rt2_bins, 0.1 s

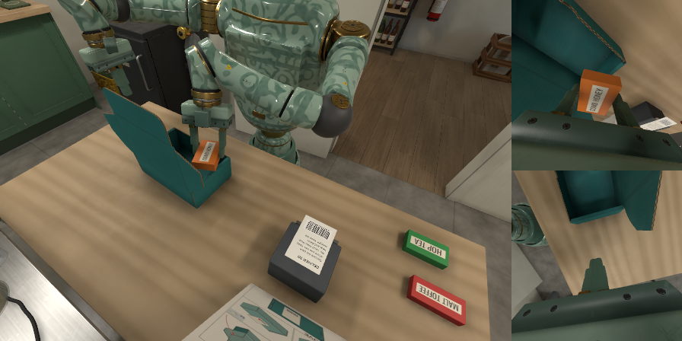R 492 -247 202, 1 12 -99, 100 -9 -1, 0. L 514 59 138, 31 13 -94, -38 92 0, 57. Base. Camera 829 379 550, -58 -33 -74, -52 86 2

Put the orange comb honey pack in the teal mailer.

0 128 128 128 128 128 128 254 128 109 127 127 130 116 130 128 128 128
